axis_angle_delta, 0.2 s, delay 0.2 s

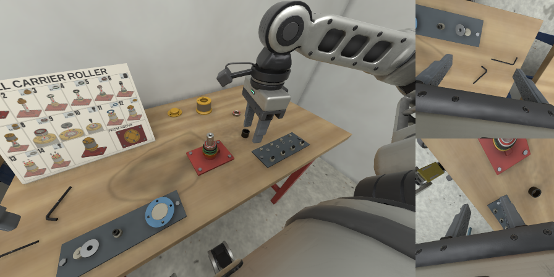R 306 -265 182, 0 0 -100, 95 -30 0, 54. L 305 265 183, 0 0 -100, 0 100 0, 110. Base. Camera 113 -37 419, 64 -32 -70, -45 -89 0

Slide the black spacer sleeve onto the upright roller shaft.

right position: 0.0 0.0 0.0
left position: 0.0 0.0 0.0
base: 0.1 0.0 10.2
